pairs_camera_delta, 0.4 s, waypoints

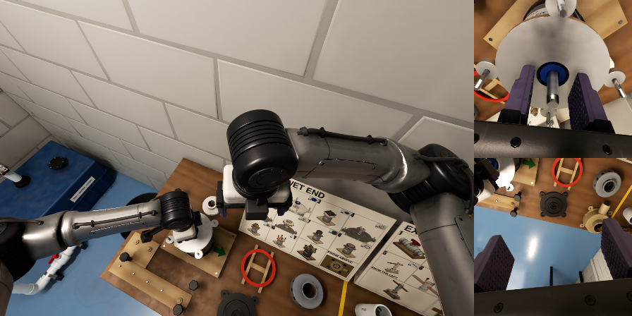R 28 86 405, 0 54 84, 100 -2 1, 94. L -148 220 675, 1 54 84, -26 -81 52, 39. Base. Camera 876, 0 -54 -84

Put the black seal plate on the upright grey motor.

R: position x=+0 y=+0 z=+0 | L: position x=+26 y=-1 z=-75 rotation rx=-0.3 ry=-1.8 rz=-2.8 grip=+7 | base forward=+0 left=+0 turn_left=+0.0
